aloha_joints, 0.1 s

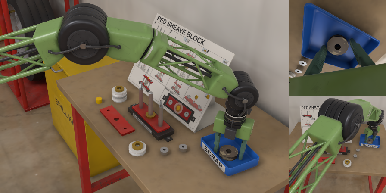R joints 17 67 52 0 61 -62, 1091 -314 15, 0 1 -100, 70 -71 -1, 69. Torso joints 687. Base. Camera 521 -1070 857, 29 77 -57, 94 -34 1
[0.297, 1.174, 0.908, 0.006, 1.063, -1.082, 0.66, 0.687, 0.000, 0.000, 0.000]

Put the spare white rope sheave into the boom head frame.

[0.297, 1.163, 0.909, 0.006, 1.072, -1.090, 0.66, 0.687, 0.000, 0.000, 0.000]
